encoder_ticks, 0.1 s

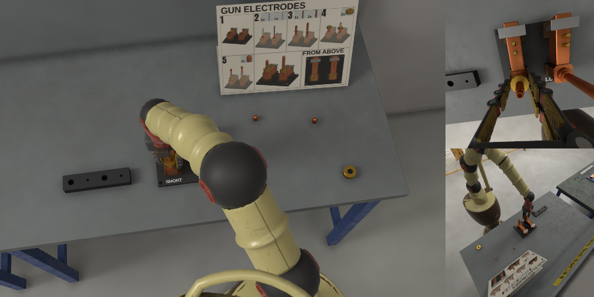R joints -9 18 21 99 0 42 -147, 576 84 107, 0 0 -100, -40 -91 0, 38. Torso joints 278. Camera 38 174 1428, 35 -17 -92, -44 -90 0
1950,2258,2282,3180,2047,2520,370,38,278

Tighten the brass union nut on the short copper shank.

1951,2260,2285,3178,2049,2519,674,28,280
